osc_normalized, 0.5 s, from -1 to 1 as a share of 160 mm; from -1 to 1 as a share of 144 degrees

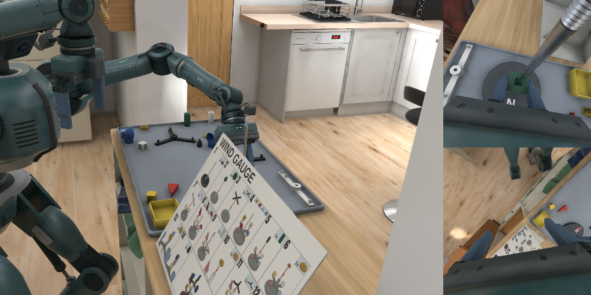R 377 -177 1140, 0 0 -100, 0 100 0, 110. L 650 122 921, 38 -56 -74, -82 -57 0, 35. Base. Camera 863 -897 1450, -24 88 -41, 96 28 4

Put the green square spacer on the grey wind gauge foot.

[0.000, 0.000, 0.000, 0.000, 0.000, 0.000, -1.00, -0.005, 0.000, -0.242, 0.000, 0.000, 0.000, 1.00, 0.000, 0.000, 0.000]
